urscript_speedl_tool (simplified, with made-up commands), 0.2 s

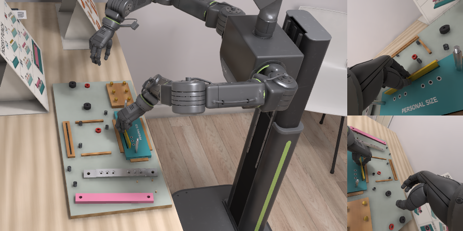R -119 1003 1530, 0 100 0, -57 0 -82, 30, tips 13 18 105, 20 61 105, 5 60 105, -8 34 55, -18 33 51. L -15 1158 1349, -5 100 0, 91 5 42, 0, tips 13 -32 105, 20 -43 106, 5 -45 104, -9 -36 47, -18 -35 43. Base. Camera 1208, 8 62 78, 99 -14 0

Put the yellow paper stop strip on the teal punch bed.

right: speedl(in_tool([0.000, 0.000, 0.000, 0.00, 0.00, 0.00]), a=5)
right: rq_move(158)
right: set_thumb([0.000, 0.000, 0.000])
right: set_index([0.000, 0.000, 0.000])
right: set_middle([0.000, 0.000, 0.000])
right: set_ring([0.000, 0.000, 0.000])
right: set_little([0.000, 0.000, 0.000])
left: speedl(in_tool([-0.002, -0.005, -0.025, 0.00, 0.00, 0.00]), a=5)
left: rq_move(255)
left: set_thumb([0.000, 0.000, 0.000])
left: set_index([0.000, 0.000, 0.000])
left: set_middle([0.000, 0.000, 0.000])
left: set_ring([0.000, 0.000, 0.000])
left: set_little([0.000, 0.000, 0.000])
set_base([0.000, 0.000, 0.00])
